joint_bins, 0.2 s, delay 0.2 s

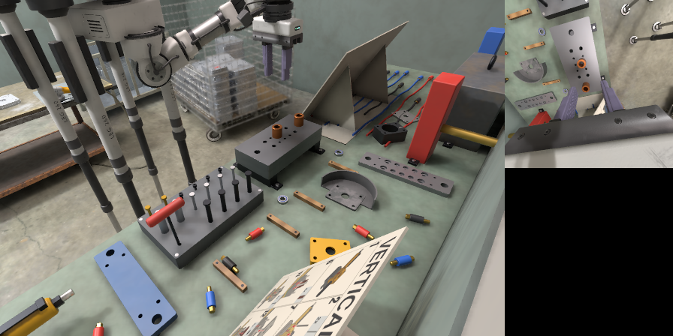R joints -58 109 65 104 64 107 50, 669 11 1092, 0 -1 -100, -97 25 0, 44. Torso joints 578. Base. Camera 964 -620 1343, -41 67 -62, 87 48 -5

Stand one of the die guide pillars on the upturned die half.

124 124 145 128 136 114 139 101 127 128 128 128
